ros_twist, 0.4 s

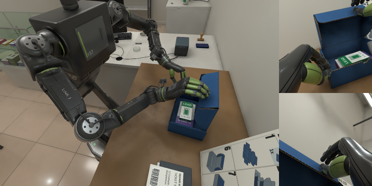R 598 2 222, 98 11 -14, 14 2 99, 3, tips 15 39 124, 21 57 125, 4 57 125, -13 58 121, -27 59 109. L 474 149 85, 39 -46 -79, -92 -13 -38, 0, tips 17 -43 123, 21 -55 125, 4 -56 124, -13 -52 122, -28 -54 110. Base. Camera 570 -425 609, -36 59 -72, 88 47 -6

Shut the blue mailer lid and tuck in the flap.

right_twist: {linear: {x: 0.001, y: -0.003, z: 0.008}, angular: {x: -0.09, y: 0.70, z: 0.00}}
right_gripper: {position: 0.017}
right_thumb: {thumb_x: 0.001, thumb_y: -0.010, thumb_z: 0.001}
right_index: {index_x: 0.000, index_y: 0.005, index_z: 0.000}
right_middle: {middle_x: 0.000, middle_y: 0.006, middle_z: 0.001}
right_ring: {ring_x: 0.000, ring_y: 0.005, ring_z: 0.000}
right_little: {little_x: 0.000, little_y: 0.005, little_z: 0.000}
left_twist: {linear: {x: 0.000, y: 0.000, z: 0.000}, angular: {x: 0.00, y: 0.00, z: 0.00}}
left_gripper: {position: 0.002}
left_thumb: {thumb_x: 0.001, thumb_y: 0.003, thumb_z: 0.000}
left_index: {index_x: 0.001, index_y: -0.005, index_z: 0.002}
left_middle: {middle_x: 0.000, middle_y: 0.000, middle_z: 0.000}
left_ring: {ring_x: 0.000, ring_y: -0.016, ring_z: 0.000}
left_little: {little_x: 0.002, little_y: -0.016, little_z: 0.000}
cmd_vel: {linear: {x: 0.000, y: 0.000}, angular: {z: 0.000}}
